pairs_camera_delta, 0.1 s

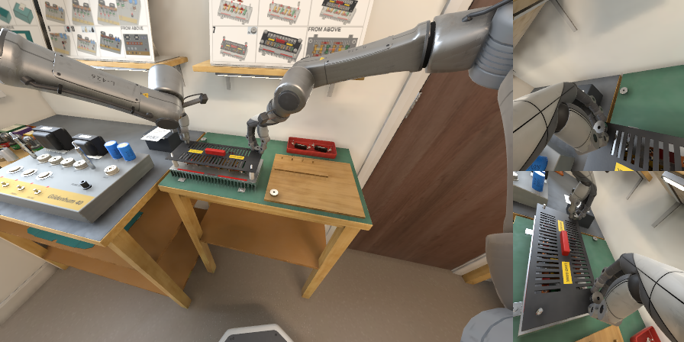R 6 -78 585, 0 76 65, -61 -52 60, 18, tips 16 35 134, 26 68 135, 7 70 135, -11 44 69. L -261 -120 632, 0 76 65, 49 57 -66, 18, tips 16 -35 134, 26 -68 135, 6 -69 135, -11 -44 68. Base. Head -5 41. Camera 420, 0 -76 -65

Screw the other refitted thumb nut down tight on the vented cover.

R: position x=+0 y=+0 z=+0 rotation rx=-0.1 ry=+11.3 rz=+9.8 grip=-15 thumb thumb_x=+1 thumb_y=+13 thumb_z=-4 index index_x=-1 index_y=-7 index_z=-2 middle middle_x=+0 middle_y=-4 middle_z=-2 ring ring_x=+0 ring_y=+0 ring_z=-3 | L: position x=+0 y=+0 z=+0 rotation rx=-0.6 ry=+16.6 rz=+14.4 grip=-15 thumb thumb_x=+1 thumb_y=-16 thumb_z=-5 index index_x=-1 index_y=+9 index_z=-2 middle middle_x=+0 middle_y=+9 middle_z=-4 ring ring_x=+0 ring_y=+0 ring_z=-2 | base forward=+0 left=+0 turn_left=+0.0
